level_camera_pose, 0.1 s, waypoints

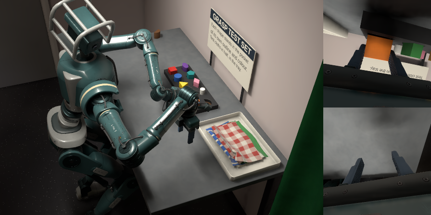R 99 1083 1073, -2 100 2, 49 2 -87, 65. L 163 1185 1416, 84 44 30, -34 1 94, 51. Base. Camera 1247, 0 66 75, 100 0 0
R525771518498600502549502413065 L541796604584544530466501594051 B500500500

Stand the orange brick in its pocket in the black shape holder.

L541798604584544530466501594041 B500499500
